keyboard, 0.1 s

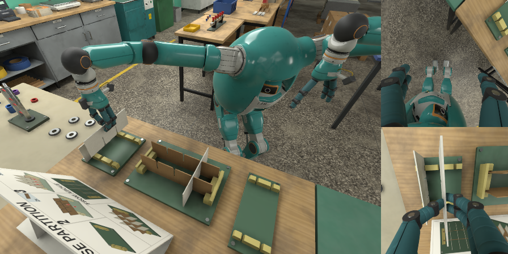R -292 459 493, 7 100 -3, 90 -7 -43, 0, tips 0 -7 144, 12 6 147, -12 7 146. L 430 379 549, 0 100 0, -94 0 -33, 126, tips 0 75 145, 12 -74 147, -12 -74 147. Base. Camera 602, 1 68 73, 100 -2 0

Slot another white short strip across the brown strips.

R> d14 r14 s7
